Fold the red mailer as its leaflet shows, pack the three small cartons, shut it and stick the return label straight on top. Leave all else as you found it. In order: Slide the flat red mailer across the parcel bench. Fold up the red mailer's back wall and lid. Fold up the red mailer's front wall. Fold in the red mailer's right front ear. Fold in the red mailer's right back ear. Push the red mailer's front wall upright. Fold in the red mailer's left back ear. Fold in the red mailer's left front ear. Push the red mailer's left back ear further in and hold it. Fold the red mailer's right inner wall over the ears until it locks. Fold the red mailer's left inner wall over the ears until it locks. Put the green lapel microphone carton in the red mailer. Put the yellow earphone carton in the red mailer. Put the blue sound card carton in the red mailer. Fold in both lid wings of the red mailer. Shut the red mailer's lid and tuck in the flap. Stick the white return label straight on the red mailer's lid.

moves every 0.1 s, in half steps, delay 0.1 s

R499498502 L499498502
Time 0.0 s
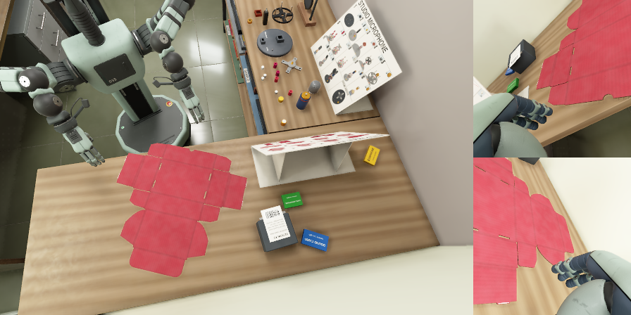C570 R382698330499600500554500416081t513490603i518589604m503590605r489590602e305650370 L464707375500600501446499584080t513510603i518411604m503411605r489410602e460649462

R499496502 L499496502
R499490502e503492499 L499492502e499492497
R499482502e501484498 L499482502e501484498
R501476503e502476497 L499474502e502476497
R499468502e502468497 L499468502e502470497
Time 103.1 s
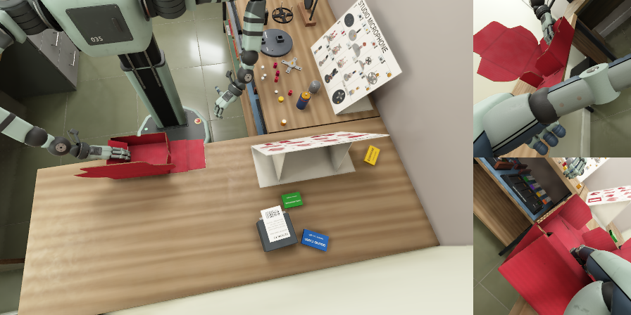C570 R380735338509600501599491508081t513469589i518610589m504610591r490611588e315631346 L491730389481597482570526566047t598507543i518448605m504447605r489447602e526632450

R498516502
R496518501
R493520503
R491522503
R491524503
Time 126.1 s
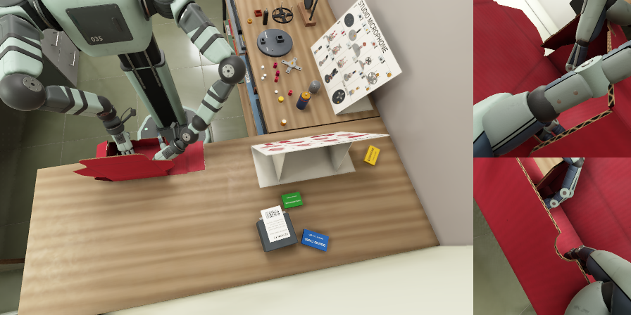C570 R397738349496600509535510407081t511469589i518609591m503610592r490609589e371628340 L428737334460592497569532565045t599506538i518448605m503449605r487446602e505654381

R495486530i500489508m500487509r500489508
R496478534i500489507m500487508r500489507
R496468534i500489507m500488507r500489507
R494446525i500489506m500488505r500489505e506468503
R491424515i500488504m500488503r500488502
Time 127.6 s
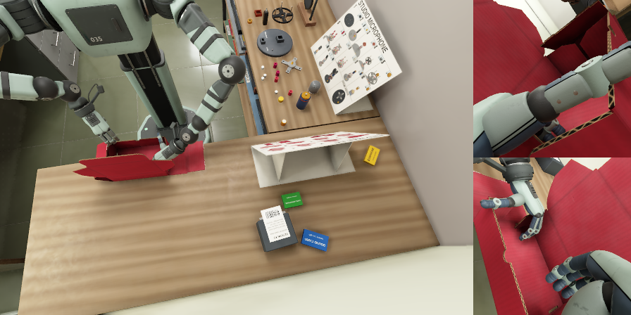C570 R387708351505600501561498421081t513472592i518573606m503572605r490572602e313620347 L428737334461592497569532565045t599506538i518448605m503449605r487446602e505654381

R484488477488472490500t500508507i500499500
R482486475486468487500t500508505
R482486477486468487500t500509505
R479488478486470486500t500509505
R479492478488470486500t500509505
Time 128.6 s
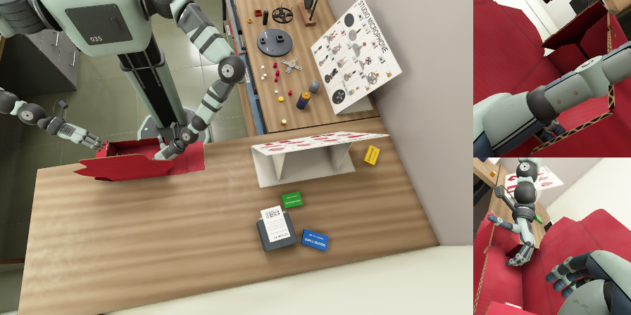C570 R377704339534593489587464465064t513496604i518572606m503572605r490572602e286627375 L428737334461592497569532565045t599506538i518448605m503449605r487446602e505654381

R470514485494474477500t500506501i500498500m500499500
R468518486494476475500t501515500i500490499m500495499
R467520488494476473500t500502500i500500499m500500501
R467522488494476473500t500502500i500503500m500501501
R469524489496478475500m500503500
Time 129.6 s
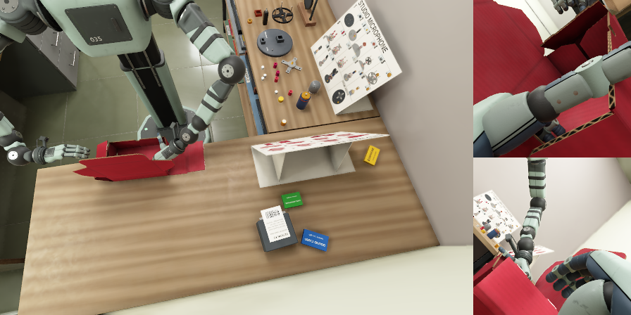C570 R363716333574567506567426505052t513507605i518572605m503572605r490572602e297650366 L427737334461592497569532565045t599506538i518448605m503450605r487446602e505654381

R522518502
hold
hold
R522516502500500498500
R542530503
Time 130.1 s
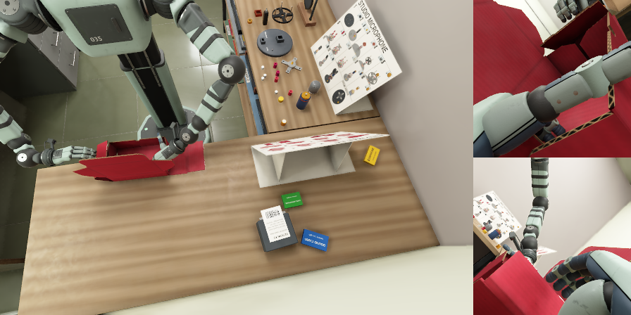C570 R366719333574567505566425505052t513507605i518572605m503572605r490572602e298653366 L428737334461592497569532565045t599506538i518448605m503449605r487446602e505654381

R540518503499500506500
R530498503499500518500
R526488502497500528500 Lt500500503
R526488502498500536500 Lt500498503r499499500
R528492503498500538500e502426474
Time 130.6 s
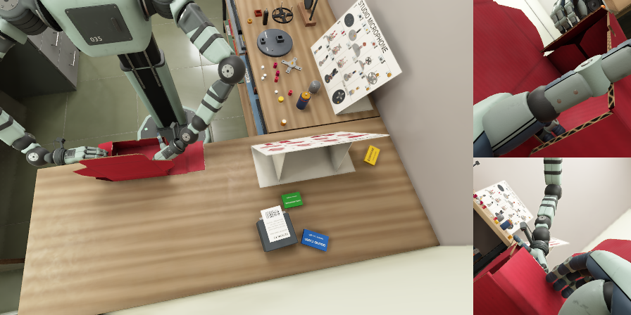C570 R375722334564577505577436506053t513506605i518572605m503572605r490572602e302648360 L428738334461592497569532565042t600503538i518448605m503449605r487446602e505654381

R528494505498500536500e510440477 Lt499503501
R526494504498500536500e516444476 Lt498504502r499500499
R528496503498500536500t500501499e527448472 Lt499503502r499500499
R528500503498500536500e536454469
R528502503498500536500t500502499e541460470
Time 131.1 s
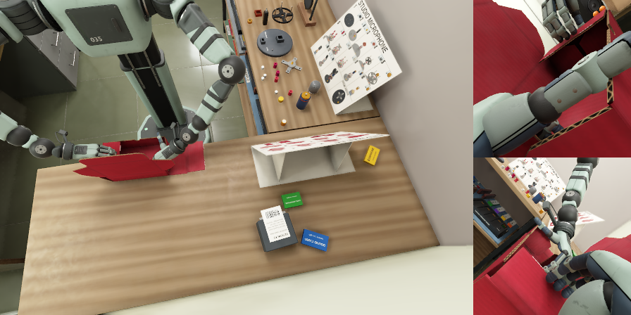C570 R381721335534594503594466507054t513506604i518572605m503572605r490572602e305630353 L428738334460592496569533564042t601504535i518448605m503449605r485445601e505655382

R526504504496500536500
R523506506497500532500
R512510512497500528500t500503501
R499516518498500524500
R491520515500500514500
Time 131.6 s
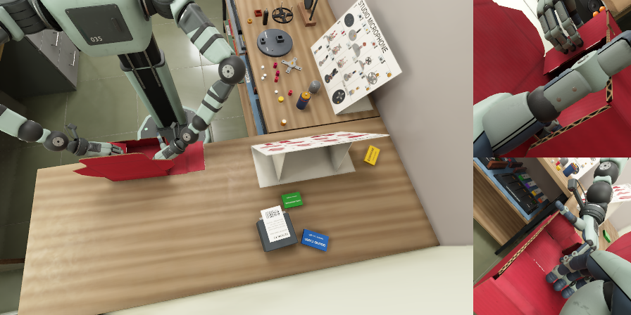C570 R385724336504600500600496508053t512507604i518572605m503572605r490572602e317621345 L428738334460592496569533564041t601502536i518448605m503449605r485445601e505655382

R489522506
R488524498
R486524498t500499500m500499501
R490514498i500499500
hold
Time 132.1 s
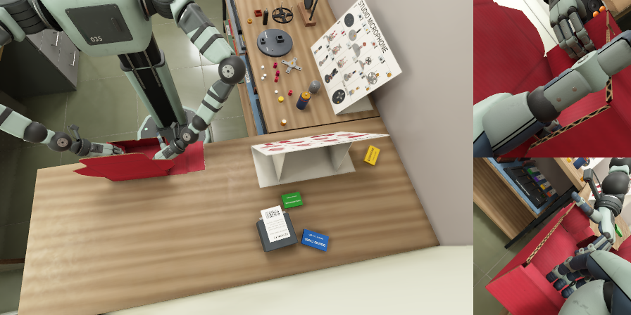C570 R382730338500600500600500508052t512508605i518572605m503572605r490572602e319623344 L428738334460592496569533564041t601502536i518448605m503449605r485445601e505655382

R500500498
hold
Rt500501500r500498500
R500502500t500504500i500495500r500495500
R498504500
R498506500500500502500t500504500i500501500r500495500
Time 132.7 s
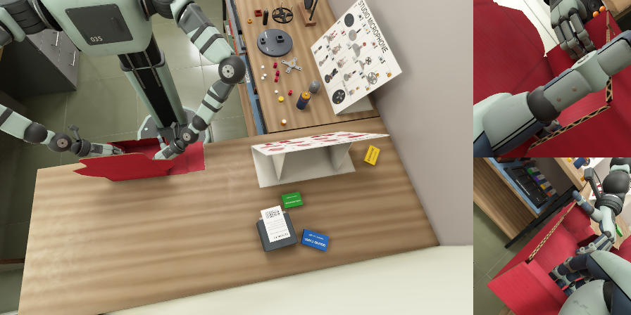C570 R381730337500600500600500508048t512510605i518570605m503572606r490569602e319624344 L428738334460592496569533564041t601502536i518448605m503449605r485445601e505655382

R498506500499500504500t500504500i500502500m500500499r499500500
R498504502t500504500r500501500
R498504502t500504500m500501500
R498504500500500502500t500504500
R498504500499500504500t500504500
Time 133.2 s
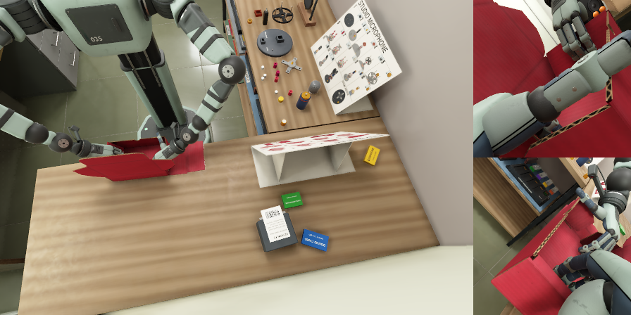C570 R381731337498600499600502508044t513516605i518571605m503572605r490569602e320624344 L428738334460592496569533564041t601502536i518448605m503449605r485445601e505655382

R498502500t500504500
R498502502t500504500
R496502501t500504500
Rt500504500
R498502500502500502500t500504500
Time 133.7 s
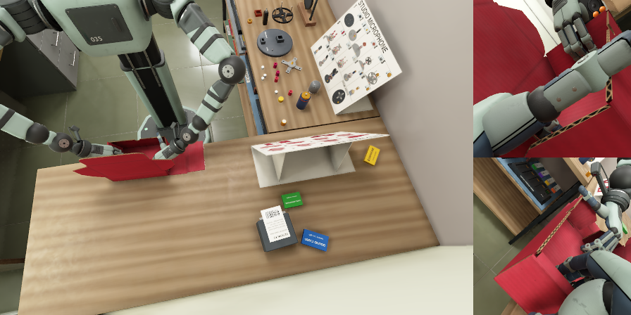C570 R380732337497600499600503508039t513521605i518572605m503573605r490570602e320624344 L428738334460592496569533564041t601502536i518448605m503449605r485445601e505655382

R498504500501500504500t500504500
Rt500504500
hold
Rt500503500
R500502500t500504500
Rt500504500
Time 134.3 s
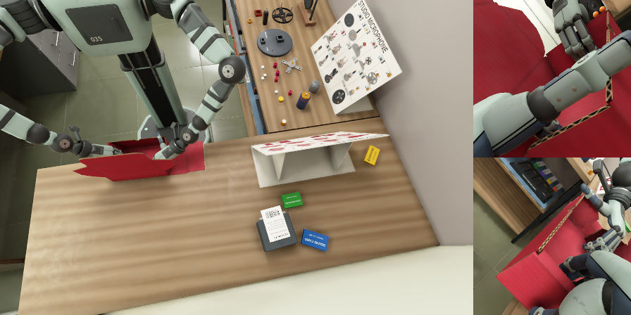C570 R380732337495600500600505508033t513526605i518572605m503573605r490570602e321624343 L428738334460592496569533564041t601502536i518448605m503449605r485445601e505655382

Rt500504500
hold
Rt501510496i500494500m500496500r500498500
Rt502522490i499487499m500493499r500497500
Rt504529484i499482497m500490498r500495499
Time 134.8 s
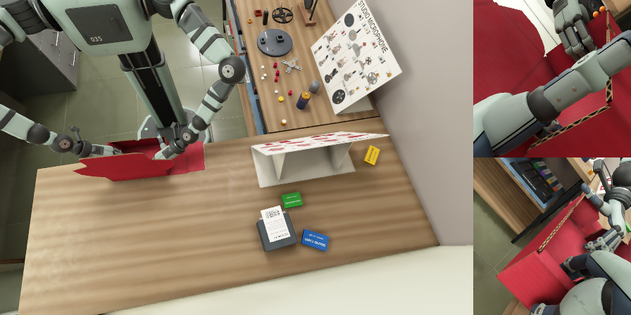C570 R380732337495600500600505508028t513530605i518571606m503572606r490570602e321624343 L428738334460592496569533564041t601502536i518448605m503449605r485445601e505655382

Rr500495499
Rt503524487i500488497m500493499r500495499
Rr500496500
Ri500489498r500497500
Rt502521489i500490498m500497500r500497500
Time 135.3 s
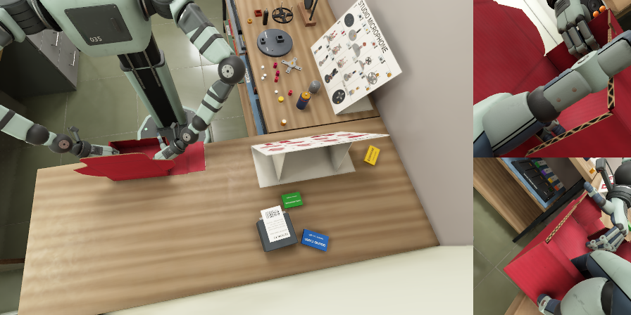C570 R378733337494600500600506508005t514541601i517558604m503560604r490562601e320624343 L428738333460592496569533564041t601503535i518448605m503451604r485445601e505654382

Rm500497499r500497500
Rt502522488i500489497m500496499r500497500
Rt502523487i500488497m500496499r500497500
hold
Rr500497500
hold
Rr500497499
Rr500496499
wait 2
R510494500499500494500i499489497
R510492500500500488500
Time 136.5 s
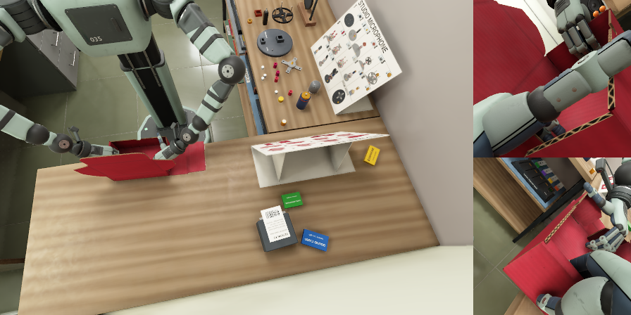C570 R379733337495600500600505508004t514541603i518557605m503559604r490558602e320624343 L428738333460592496569533564041t601503535i518448605m503451604r485445601e505654382

R508490499501500484500
R508492499501500484500t502523487
R508492499501500484500 L501514506
R506494499501500484500m500496498
R504494499499500482500t501522487
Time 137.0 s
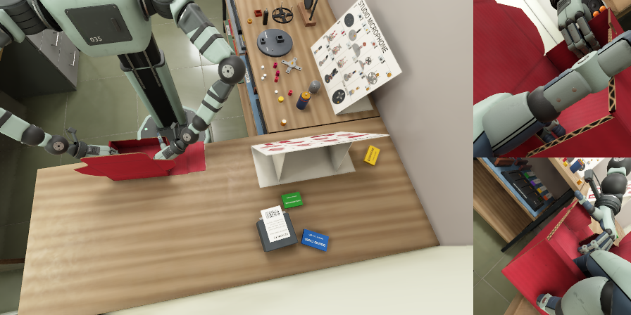C570 R379732337508600501599492508004t513541602i517557605m503558604r489559602e315628346 L428738333460592496569533564041t601503535i518448605m503451604r485445601e505654382

R504494499499500484500
R504494499501500484500t501522488i500489496
R502494498501500484500
R502494498500500488500t502521488
R502494500499500492500
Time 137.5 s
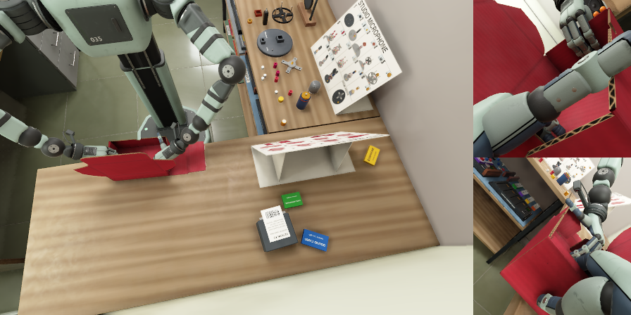C570 R379733337519598502598481508004t513541603i517557604m503559604r489559602e312631348 L428738333460592496569533564041t601503535i518448605m503450604r485445601e505654382

hold
R502494500499500494500
hold
hold
Rt501512495i500495499m500498500r500498499
Rt500501500i500501500m500501500r500501500
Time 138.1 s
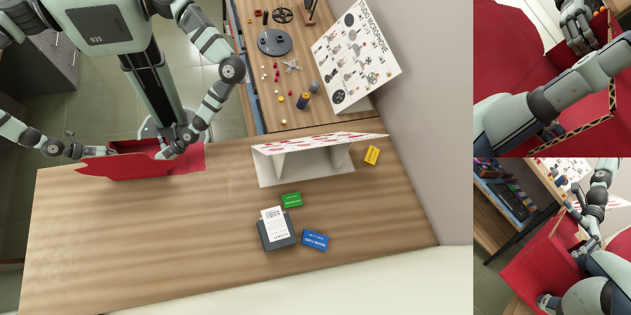C570 R379732337521598502597479508005t513540603i518557604m503558604r489559602e311631349 L428738333460592496569533564041t601503535i518448605m503450604r485445601e505654382

Rt500499500
Ri500501500r500501500
Rt500501499i500501500m500501500r500501500
Rt500501499i500501500m500501500r500502500
Rt500497499i500505500m500505500r500504500
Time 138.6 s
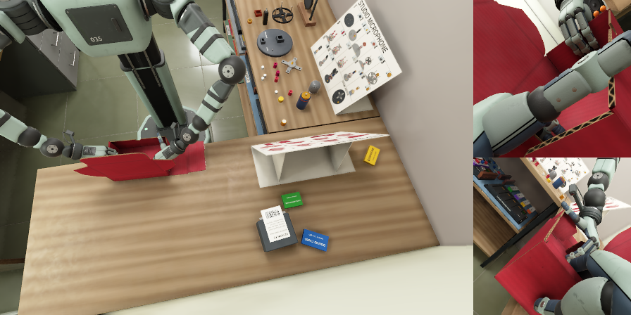C570 R379732337523597502597477508011t513536604i518559604m503560604r489561602e311632349 L428738333460592496569533564041t601503535i518448605m503450604r485445601e505654382

Rt500490499i500511500m500508501r500506500
Rt500476499i500515500m500511501r500507500
Rt500480501i500515500m501514501r500512500
Rt500479501i500511500m500516500r501512500
Rt500485501i500507501m500514500r501514499
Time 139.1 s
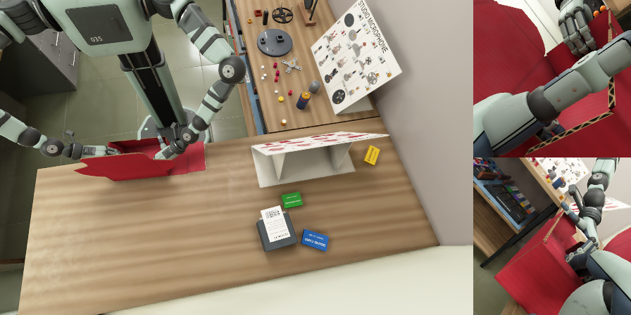C570 R379732337523597501597477508048t513516604i518577605m503575605r489573602e311632349 L428738333460592496569533564041t601503535i518448605m503450604r485445601e505654382

Rt500486501i500507501m500511500r501517498
Rt500489500i500510498m500510498r500518497
R500504500499500504500t500492500i500512495m500510497r500509498
R503514492499500516500t500489498i500517491m500508496r499506497
R508524487498500524500t500488497i500517489m500507496r499505496
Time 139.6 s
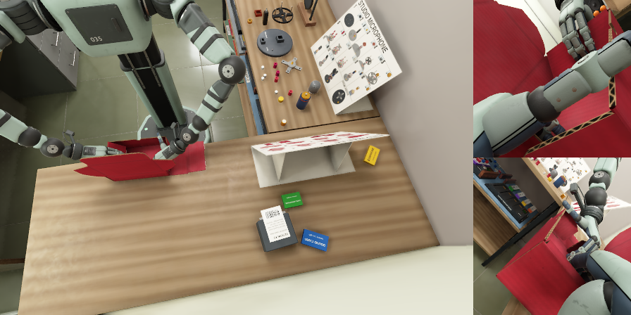C570 R379733337520598501598480508081t513497605i518592602m503593603r490595600e311632349 L428738333460592496569533564041t601503535i518448605m503450604r485445601e505654382

R506526491t500488495i500509493m500508494r500508495
R502520498499500506500t501488494i500507493m500511491r500506496
R500516502t503487493i500506495m500512491r500507495e502516500
R496516501t500487492r500509493
R493518503t499489491
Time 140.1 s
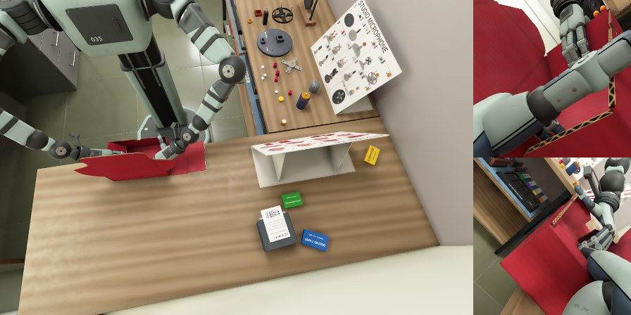C570 R380737335511599500599489508081t515478597i518609591m503608592r489605593e317633346 L428738334460592496569533564041t601503535i518448605m503450604r485445601e505655382

R493522503t498493494
R493524503r500502498
R491526503t500498498
hold
hold
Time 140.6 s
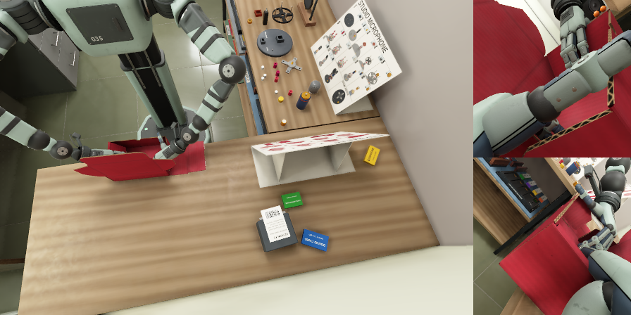C570 R381738335511599500599489508081t513469590i518610590m503611591r489611588e317634345 L428738334460592496569533564042t601503535i518448605m503449605r485445601e505655382

hold
hold
hold
R485522504504502501500
R485524504
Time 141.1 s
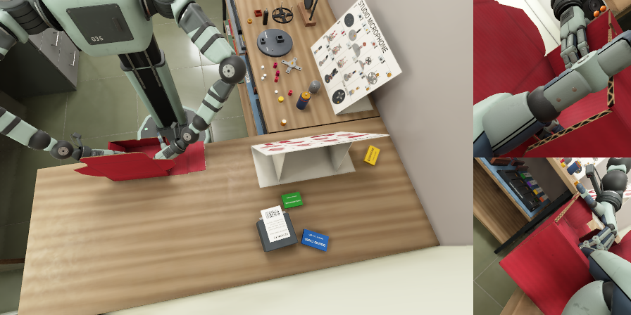C570 R381738335511599499599489509081t513469589i518610590m503611591r489611587e317634345 L428738334460592496569533564042t601503535i518448605m503449605r485445601e505655382

hold
hold
hold
hold
R481512503t500502502i500498502m500498502r500498502
